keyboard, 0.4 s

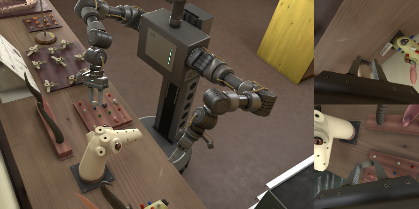R -153 973 1009, 5 91 -41, -83 27 49, 41. L 195 958 718, -43 86 -28, -36 -45 -82, 34. Base. Camera 1162, 9 68 72, 99 -13 0

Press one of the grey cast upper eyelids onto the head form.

R> d21 r36 s37 k11 q9 j5 x10
